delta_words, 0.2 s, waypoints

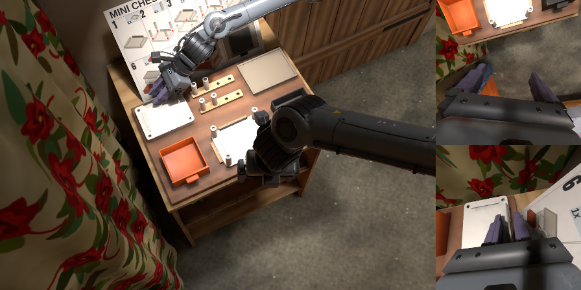R -254 1073 643, -67 68 -30, -41 0 91, 26. L 46 891 322, -7 99 11, 100 7 2, 94. Base. Camera 1887, -6 91 41, 100 7 0

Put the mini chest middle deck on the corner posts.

R left 1 close 26 L right 0 B500500500
